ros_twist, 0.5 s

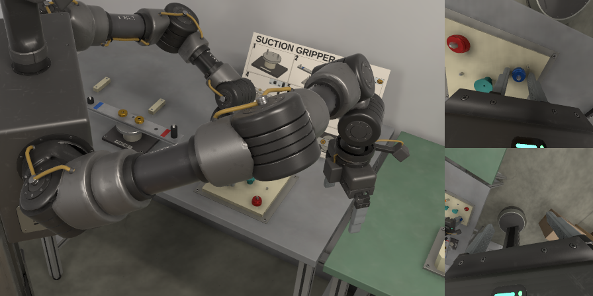R 574 -268 418, 0 0 -100, 0 -100 0, 110. L 494 221 31, -1 0 -100, -78 62 1, 38. Base. Camera 104 -1017 1311, 22 71 -67, 96 -26 3

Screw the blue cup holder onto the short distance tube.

right_twist: {linear: {x: 0.000, y: 0.000, z: 0.000}, angular: {x: 0.00, y: 0.00, z: 0.00}}
right_gripper: {position: 0.110}
left_twist: {linear: {x: 0.000, y: 0.000, z: 0.000}, angular: {x: 0.00, y: -0.01, z: 0.00}}
left_gripper: {position: 0.000}
cmd_vel: {linear: {x: 0.000, y: 0.000}, angular: {z: 0.000}}
